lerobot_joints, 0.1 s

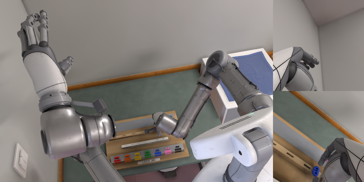R joints 67 48 -112 118 24 -81 141, 551 -204 33, 0 1 -100, 85 -53 0, 17, tips 16 27 122, 18 74 124, 7 47 80, -11 44 71. L joints 84 10 15 137 17 -102 37, 504 147 852, 77 -62 -17, -35 -19 -92, 104, tips 9 10 133, 25 -112 135, 6 -113 135, -11 -113 131. Torso joints 810. Base. Camera -7 313 1235, 52 -39 -76, -66 -75 -8
{"right_j1.pos": 66.8, "right_j2.pos": 48.4, "right_j3.pos": -112.2, "right_j4.pos": 117.6, "right_j5.pos": 24.1, "right_j6.pos": -81.0, "right_j7.pos": 140.9, "right_grip.pos": 17, "right_thumb_x.pos": 15.9, "right_thumb_y.pos": 27.1, "right_thumb_z.pos": 121.9, "right_index_x.pos": 17.6, "right_index_y.pos": 74.1, "right_index_z.pos": 123.7, "right_middle_x.pos": 7.2, "right_middle_y.pos": 47.2, "right_middle_z.pos": 79.6, "right_ring_x.pos": -10.7, "right_ring_y.pos": 43.8, "right_ring_z.pos": 70.9, "left_j1.pos": 83.5, "left_j2.pos": 9.9, "left_j3.pos": 14.5, "left_j4.pos": 137.2, "left_j5.pos": 17.3, "left_j6.pos": -101.6, "left_j7.pos": 37.3, "left_grip.pos": 100, "left_thumb_x.pos": 8.8, "left_thumb_y.pos": 9.9, "left_thumb_z.pos": 133.1, "left_index_x.pos": 24.9, "left_index_y.pos": -112.4, "left_index_z.pos": 134.9, "left_middle_x.pos": 6.5, "left_middle_y.pos": -112.6, "left_middle_z.pos": 135.3, "left_ring_x.pos": -11.3, "left_ring_y.pos": -113.2, "left_ring_z.pos": 131.3, "t1.pos": 809.6, "forward.pos": 0.0, "left.pos": 0.0, "turn_left.pos": 0.0}

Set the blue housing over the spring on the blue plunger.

{"right_j1.pos": 64.7, "right_j2.pos": 50.5, "right_j3.pos": -111.9, "right_j4.pos": 118.3, "right_j5.pos": 18.5, "right_j6.pos": -78.5, "right_j7.pos": 143.2, "right_grip.pos": 17, "right_thumb_x.pos": 15.9, "right_thumb_y.pos": 27.2, "right_thumb_z.pos": 121.8, "right_index_x.pos": 17.6, "right_index_y.pos": 74.0, "right_index_z.pos": 123.6, "right_middle_x.pos": 7.2, "right_middle_y.pos": 47.4, "right_middle_z.pos": 79.1, "right_ring_x.pos": -10.7, "right_ring_y.pos": 43.8, "right_ring_z.pos": 70.6, "left_j1.pos": 83.6, "left_j2.pos": 9.9, "left_j3.pos": 14.5, "left_j4.pos": 137.2, "left_j5.pos": 17.2, "left_j6.pos": -101.6, "left_j7.pos": 37.3, "left_grip.pos": 100, "left_thumb_x.pos": 8.8, "left_thumb_y.pos": 9.9, "left_thumb_z.pos": 133.1, "left_index_x.pos": 24.9, "left_index_y.pos": -112.4, "left_index_z.pos": 134.9, "left_middle_x.pos": 6.5, "left_middle_y.pos": -112.6, "left_middle_z.pos": 135.3, "left_ring_x.pos": -11.3, "left_ring_y.pos": -113.2, "left_ring_z.pos": 131.3, "t1.pos": 809.6, "forward.pos": 0.0, "left.pos": 0.0, "turn_left.pos": 0.0}
